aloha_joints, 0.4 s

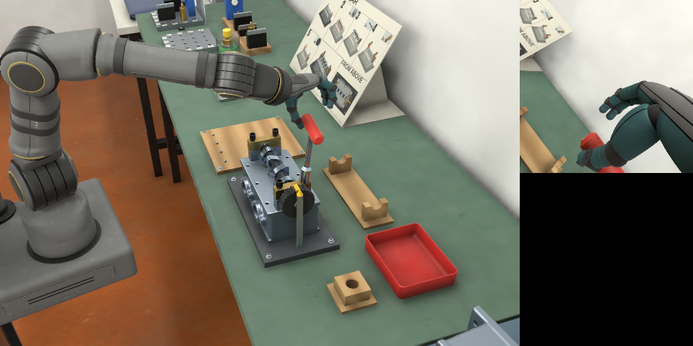R joints 77 12 49 95 46 34 -67, 544 -188 266, 40 3 -92, 91 7 40, 53, tips 13 3 104, 20 68 105, 6 68 105. Torso joints 515. Base. Camera 54 -957 784, 35 73 -59, 89 -46 -4
[1.349, 0.202, 0.851, 1.658, 0.805, 0.585, -1.163, 0.65, 0.013, 0.003, 0.104, 0.020, 0.068, 0.105, 0.006, 0.068, 0.105, 0.515, 0.000, 0.000, 0.000]

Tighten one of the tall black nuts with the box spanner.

[1.357, 0.093, 0.814, 1.713, 0.688, 0.610, -0.939, 0.00, 0.015, 0.041, 0.096, 0.019, 0.051, 0.102, 0.005, 0.052, 0.101, 0.515, 0.000, 0.000, 0.000]
